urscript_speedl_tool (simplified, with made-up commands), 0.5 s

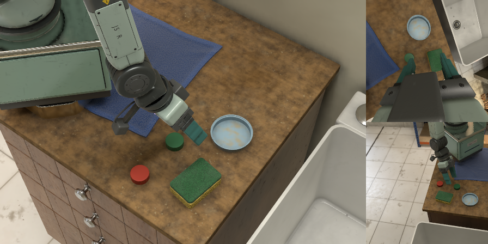R -1 1001 680, 43 90 8, 61 -23 -76, 66. Camera 1137, -1 82 57, 100 1 0

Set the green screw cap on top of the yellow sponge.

speedl(in_tool([-0.046, -0.107, 0.085, 0.11, 0.48, 0.46]), a=5)
rq_move(76)
